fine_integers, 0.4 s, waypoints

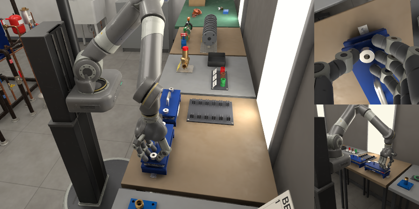R 370 -305 947, 0 -1 -100, -89 46 0, 25, tips 0 -24 176, 30 17 177, 0 24 178, -30 18 177. Base. Camera 483 -961 1647, -11 81 -58, 99 9 -5
36955,-30497,94677,16368,-26776,80,2523,0,-2408,17565,3034,1708,17678,0,2445,17821,-3034,1764,17695,0,0,0

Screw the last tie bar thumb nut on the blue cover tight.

36806,-30518,95036,26380,-16920,19,3273,0,-2804,17516,3034,2263,17679,0,2806,17823,-3034,2321,17696,15,0,1
